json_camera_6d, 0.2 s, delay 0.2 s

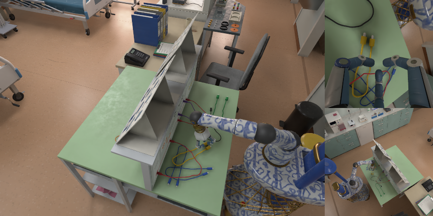R 264 219 1234, 34 66 67, 18 65 -74, 22, tips 0 -19 132, 16 9 133, -17 10 132. Base. Camera 1185, 0 -66 -75
{"arm": {"position": [0.264, 0.219, 1.234], "rotation": [0.925, -0.367, -0.101, 0.178, 0.652, -0.737], "gripper": 0.022, "thumb": [0.000, -0.019, 0.132], "index": [0.016, 0.009, 0.133], "middle": [-0.017, 0.010, 0.132]}, "base": [0.000, 0.000, 0.000]}

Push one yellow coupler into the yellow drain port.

{"arm": {"position": [0.262, 0.224, 1.246], "rotation": [0.751, -0.645, 0.143, 0.566, 0.515, -0.644], "gripper": 0.023, "thumb": [0.000, -0.020, 0.133], "index": [0.016, 0.009, 0.133], "middle": [-0.017, 0.010, 0.132]}, "base": [0.000, 0.000, 0.000]}
